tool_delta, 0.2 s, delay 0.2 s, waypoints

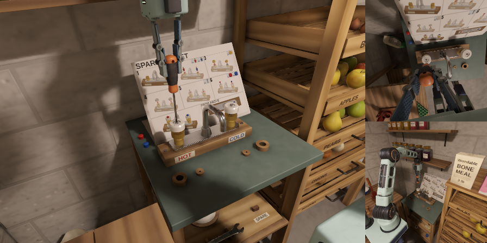R -47 175 548, -1 100 -2, 85 2 52, 31. Base. Camera 474, -4 54 84, 100 8 0

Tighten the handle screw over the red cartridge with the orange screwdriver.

R498503504501501605470 B500500500
